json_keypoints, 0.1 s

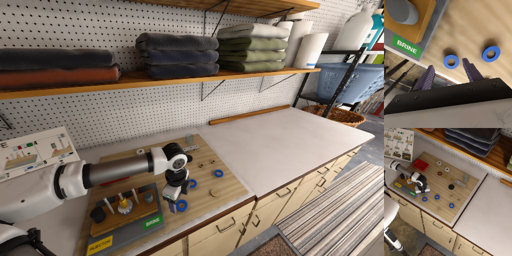R 535 -96 66, -1 1 -100, 71 -70 -1, 68. Base. Camera 253 -35 556, 79 -33 -51, -39 -92 0
{"arm": {"points": [536.0, -97.0, 185.6, 503.9, -65.6, 66.0, 566.9, -127.3, 65.3]}, "base": [0.0, 0.0, 0.000]}

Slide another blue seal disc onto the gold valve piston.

{"arm": {"points": [533.2, -106.6, 177.4, 501.2, -75.9, 57.5, 564.2, -137.6, 57.3]}, "base": [0.1, 0.0, 0.000]}
